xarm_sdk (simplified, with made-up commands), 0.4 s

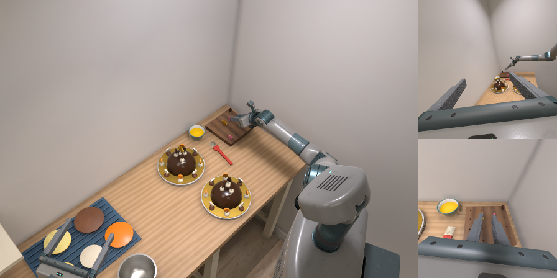R 519 -825 1010, 66 -43 -62, -55 -84 -1, 25. L 684 133 1337, 11 -99 -7, -99 -10 -8, 128. Base. Camera 207 482 2342, 21 -63 -75, -93 -37 5
right.set_servo_cartesian([518.5, -825.2, 1009.8, -179.2, -51.5, -33.9])
right.set_gripper_position(168)
left.set_servo_cartesian([684.3, 132.8, 1336.7, -132.2, -83.9, -131.9])
left.set_gripper_position(850)
base.move(0.0, 0.0, 0.0)

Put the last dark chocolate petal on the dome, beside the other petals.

right.set_servo_cartesian([555.3, -921.2, 985.0, -179.6, -51.9, -43.4])
left.set_servo_cartesian([684.2, 133.1, 1336.7, -131.2, -83.9, -132.9])
